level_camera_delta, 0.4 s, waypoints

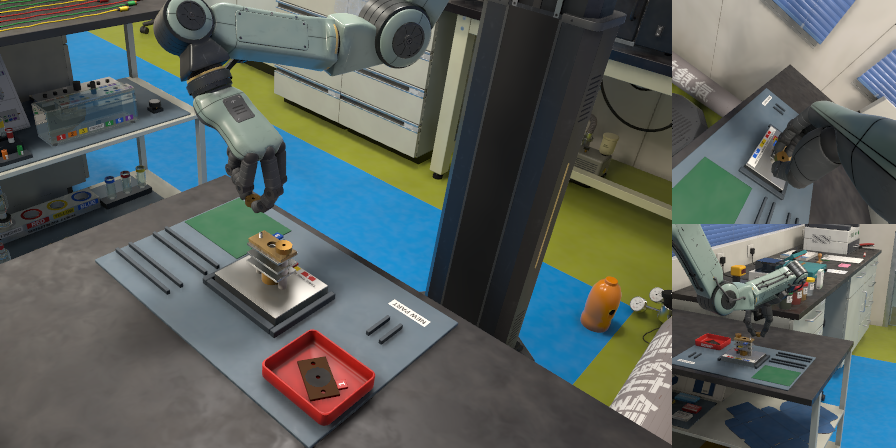R -87 501 814, 0 100 0, 76 0 -65, 15, tips 20 38 148, 30 70 149, 9 75 150, -14 52 67. Base. Camera 641, 4 56 83, 100 -8 0

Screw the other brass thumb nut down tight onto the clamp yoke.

R516508456499467499485t501511497i499495498m500494498r500500500 B500500500
